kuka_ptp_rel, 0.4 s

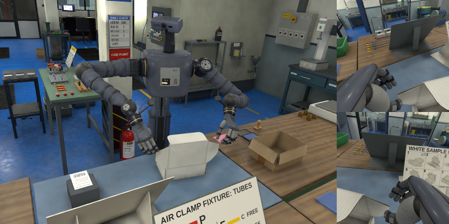R joints 102 55 -121 104 63 -24 80, 591 -177 211, 3 50 -86, 100 -1 3, 29, tips 15 25 124, 21 69 125, 4 69 125, -13 70 122, -27 72 109. L joints 35 47 -36 116 41 -67 69, 560 170 212, 12 -49 -87, -98 -20 -3, 30, tips 15 -24 125, 21 -69 125, 4 -69 125, -13 -70 121, -27 -72 109. Torso joints 814. Base. Camera 1582 -393 851, -88 24 -41, 23 97 6

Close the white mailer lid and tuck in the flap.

R: PTP_REL {A1 -4.74, A2 -1.30, A3 2.70, A4 -0.59, A5 -7.15, A6 -0.50, A7 5.51}
R: GRIP(24.5)
R: SET_thumb({thumb_x -0.2, thumb_y 1.5, thumb_z -0.1})
R: SET_index({index_x 0.0, index_y -2.1, index_z 0.0})
R: SET_middle({middle_x 0.0, middle_y -1.3, middle_z 0.1})
R: SET_ring({ring_x 0.0, ring_y -2.7, ring_z 0.1})
R: SET_little({little_x 0.2, little_y -2.3, little_z 0.0})
L: PTP_REL {A1 -1.17, A2 -2.36, A3 -1.54, A4 -1.55, A5 -3.34, A6 1.29, A7 0.41}
L: GRIP(23.9)
L: SET_thumb({thumb_x -0.1, thumb_y -4.9, thumb_z -0.6})
L: SET_index({index_x 0.0, index_y 1.4, index_z -0.2})
L: SET_middle({middle_x 0.1, middle_y 1.2, middle_z 0.0})
L: SET_ring({ring_x 0.0, ring_y 4.0, ring_z -0.1})
L: SET_little({little_x 0.0, little_y 4.5, little_z 0.0})
